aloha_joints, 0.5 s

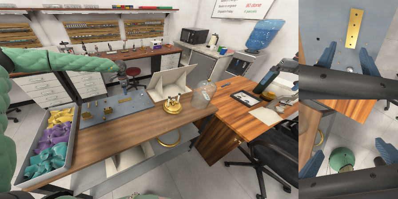R joints 98 85 -82 108 -85 104 -133, 617 -623 322, 1 0 -100, -40 -91 0, 110. L joints 105 46 -116 104 -83 73 -14, 778 243 119, 0 0 -100, 93 38 0, 50. Torso joints 686. Base. Head 4 41. Camera 145 3 602, 75 5 -66, 7 -100 0
[1.837, 0.809, -2.029, 1.811, -1.452, 1.270, -0.242, 0.45, 1.718, 1.488, -1.435, 1.884, -1.477, 1.824, -2.318, 1.00, 0.686, 0.000, 0.000, 0.000, 0.068, 0.715]

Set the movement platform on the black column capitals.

[1.771, 0.810, -2.078, 1.779, -1.510, 1.186, -0.184, 0.45, 1.719, 1.489, -1.435, 1.884, -1.477, 1.824, -2.319, 1.00, 0.685, 0.000, 0.000, 0.000, 0.068, 0.715]
